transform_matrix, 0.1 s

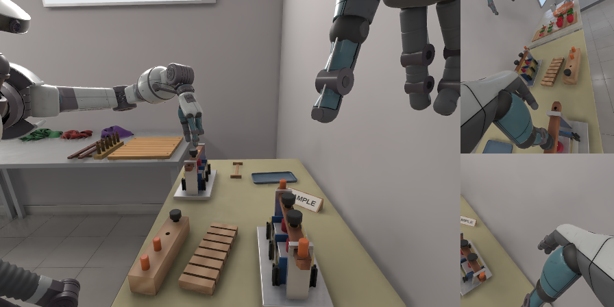R 679 -611 431, 0 0 -100, 100 0 0, 119, tips 21 -14 152, 30 130 154, 6 130 155. L 632 72 222, 1 0 -100, -18 98 0, 27, tips 21 -25 153, 22 -91 155, 9 -54 92. Base. Camera 446 -784 461, 35 88 -32, 93 -37 -2
right matrix: 0.000 1.000 -0.001 0.679 1.000 0.000 -0.002 -0.611 -0.002 -0.001 -1.000 0.431; gripper: 0.119; thumb: 0.021 -0.014 0.152; index: 0.030 0.130 0.154; middle: 0.006 0.130 0.155
left matrix: -0.983 -0.181 0.007 0.632 -0.181 0.983 0.000 0.072 -0.007 -0.001 -1.000 0.222; gripper: 0.027; thumb: 0.021 -0.025 0.153; index: 0.022 -0.091 0.155; middle: 0.009 -0.054 0.092
base: 0.000 0.000 0.000

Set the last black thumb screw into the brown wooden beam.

right matrix: 0.000 1.000 -0.001 0.679 1.000 0.000 -0.001 -0.612 -0.001 -0.001 -1.000 0.430
left matrix: -0.984 -0.180 0.006 0.612 -0.180 0.984 0.000 0.024 -0.006 -0.001 -1.000 0.212; thumb: 0.021 -0.024 0.153; middle: 0.009 -0.054 0.093
